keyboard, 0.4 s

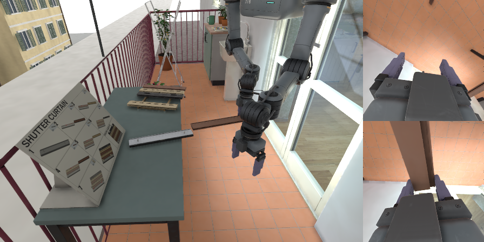R 323 622 987, 0 100 0, -25 0 97, 55. L 217 548 559, 0 100 0, -50 0 87, 94. Base. Camera 639, -2 54 84, 100 3 0

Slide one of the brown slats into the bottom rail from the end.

R> a8 s1 i2 j1 x10
